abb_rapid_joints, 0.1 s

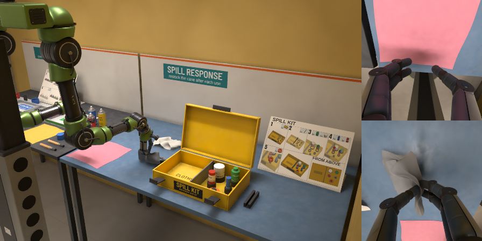R joints 8 -2 93 12 -52 162, 518 -264 891, 0 0 -100, -99 -11 0, 0, tips 0 -11 144, 12 3 146, -12 3 146. L joints -15 -11 108 38 -86 106, 380 71 927, 0 0 -100, 0 -100 0, 40, tips 0 29 145, 12 -28 146, -12 -28 147. Torso joints 782. Base. Camera -718 -1299 1736, 78 51 -38, 54 -84 -1
T_ROB_R: MoveAbsJ [7.9,-1.7,92.6,11.5,-52.0,162.2], vmax, fine, tool0;
T_ROB_R: g_MoveTo 0.0;
T_ROB_R: Set_thumb [0.0,-10.6,144.1];
T_ROB_R: Set_index [11.5,2.6,145.6];
T_ROB_R: Set_middle [-11.5,3.3,146.3];
T_ROB_L: MoveAbsJ [-14.9,-11.2,108.0,38.4,-85.7,105.8], vmax, fine, tool0;
T_ROB_L: g_MoveTo 40.2;
T_ROB_L: Set_thumb [0.0,29.1,145.3];
T_ROB_L: Set_index [11.5,-28.1,146.3];
T_ROB_L: Set_middle [-11.5,-28.2,146.7];
Set_torso [781.8];
Set_base [0.0,0.0,0.0];

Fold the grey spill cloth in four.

T_ROB_R: MoveAbsJ [8.4,-5.1,92.9,12.4,-49.1,160.7], vmax, fine, tool0;
T_ROB_R: Set_thumb [0.0,8.2,134.7];
T_ROB_R: Set_index [11.5,-11.0,138.7];
T_ROB_R: Set_middle [-11.5,-12.4,138.4];
T_ROB_L: g_MoveTo 40.1;
T_ROB_L: Set_thumb [0.0,29.4,145.4];
T_ROB_L: Set_index [11.5,-29.1,146.5];
T_ROB_L: Set_middle [-11.5,-29.1,146.7];
Set_base [0.0,0.1,0.0];
